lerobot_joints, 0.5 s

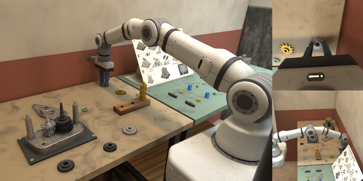R joints -4 71 41 0 68 88, 805 50 20, 0 0 -100, 99 10 0, 33. Torso joints 499. Base. Camera -183 575 496, 73 -54 -42, -58 -81 6
{"j1.pos": -3.9, "j2.pos": 70.6, "j3.pos": 41.3, "j4.pos": -0.3, "j5.pos": 68.3, "j6.pos": 88.2, "grip.pos": 30, "t1.pos": 499.3, "forward.pos": 0.0, "left.pos": 0.0, "turn_left.pos": 0.0}

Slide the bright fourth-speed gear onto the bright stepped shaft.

{"j1.pos": -3.9, "j2.pos": 70.6, "j3.pos": 41.5, "j4.pos": -0.3, "j5.pos": 68.0, "j6.pos": 88.2, "grip.pos": 14, "t1.pos": 499.2, "forward.pos": 0.0, "left.pos": 0.0, "turn_left.pos": 0.0}
